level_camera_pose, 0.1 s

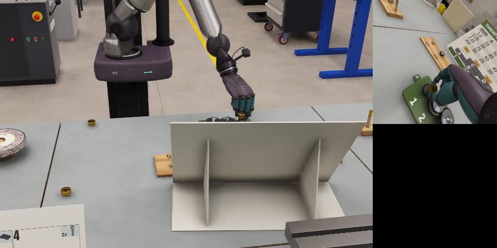R 181 638 1279, 0 100 0, 60 0 -80, 10, tips 13 29 125, 17 62 126, 7 45 69, -10 41 63, -22 41 56. Base. Camera 699, 0 47 88, 100 0 0
R545660570500600500560500420010t500500500i500500500m500500500r500500500l500500500 B500500500

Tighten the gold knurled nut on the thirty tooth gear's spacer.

R545660570500600500560500420000t502498500i498503500m500500499
